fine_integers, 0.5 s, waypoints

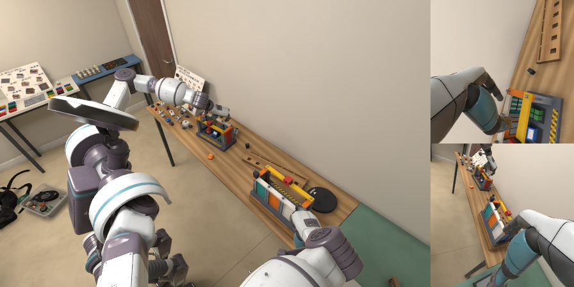R 430 -568 344, 0 0 -100, 71 70 0, 119, tips 21 -14 152, 30 130 154, 6 130 154. L 749 230 205, 18 39 -90, -86 51 5, 26, tips 22 -26 153, 22 -90 154, 8 -54 92. Camera 105 -689 1065, 39 62 -68, 78 -61 -11
43029,-56788,34388,12063,28978,-12,11900,2142,-1366,15189,2990,12968,15357,578,13035,15448,74891,23013,20492,-13528,24008,3639,2555,2157,-2616,15318,2202,-8984,15447,840,-5439,9243

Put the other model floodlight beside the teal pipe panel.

43031,-56812,34376,12069,28977,-10,11900,2124,-1353,15192,2996,12954,15362,572,13022,15453,78453,17404,20406,-6485,28255,2166,2507,2181,-2617,15314,2191,-8969,15490,831,-5455,9272
